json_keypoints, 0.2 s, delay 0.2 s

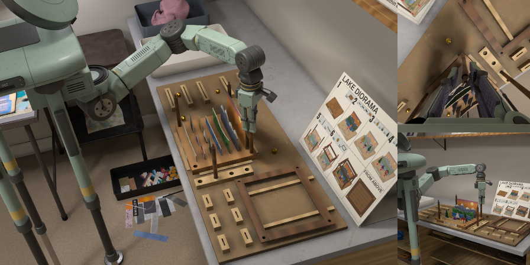R 672 -294 166, -1 -1 -100, -80 -60 1, 24. Base. Camera 117 -1370 1126, 25 73 -63, 92 -39 -9
{"arm": {"points": [672.7, -293.2, 285.8, 689.4, -281.0, 165.5, 654.2, -307.6, 166.0]}, "base": [0.0, 0.0, 0.000]}

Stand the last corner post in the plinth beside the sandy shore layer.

{"arm": {"points": [662.3, -297.6, 342.7, 682.1, -283.6, 222.5, 640.6, -311.7, 222.8]}, "base": [-0.1, -0.1, 0.000]}
